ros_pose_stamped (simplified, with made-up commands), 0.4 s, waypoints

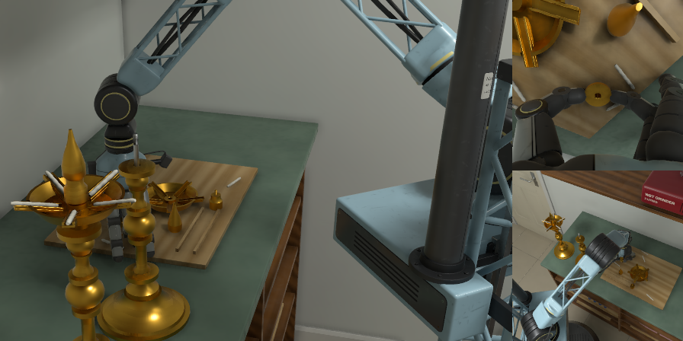R 559 490 26, 0 1 -100, -99 10 0, 36, tips 0 -31 158, 30 109 169, 0 29 160, -30 109 169. Base. Camera -689 796 756, 81 -39 -43, -42 -91 3
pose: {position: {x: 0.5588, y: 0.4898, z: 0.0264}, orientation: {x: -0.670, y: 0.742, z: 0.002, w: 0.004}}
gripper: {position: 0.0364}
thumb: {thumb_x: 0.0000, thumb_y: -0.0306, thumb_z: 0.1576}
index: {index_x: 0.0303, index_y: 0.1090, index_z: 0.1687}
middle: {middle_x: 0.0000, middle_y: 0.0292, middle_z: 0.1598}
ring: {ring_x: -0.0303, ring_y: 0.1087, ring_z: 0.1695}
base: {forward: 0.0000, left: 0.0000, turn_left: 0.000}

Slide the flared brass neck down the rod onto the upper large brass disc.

pose: {position: {x: 0.5591, y: 0.4896, z: 0.0357}, orientation: {x: -0.670, y: 0.742, z: 0.002, w: 0.004}}
gripper: {position: 0.0216}
thumb: {thumb_x: 0.0000, thumb_y: -0.0153, thumb_z: 0.1508}
index: {index_x: 0.0303, index_y: 0.0978, index_z: 0.1757}
middle: {middle_x: 0.0000, middle_y: 0.0065, middle_z: 0.1488}
ring: {ring_x: -0.0303, ring_y: 0.1037, ring_z: 0.1725}
base: {forward: 0.0001, left: 0.0000, turn_left: 0.000}
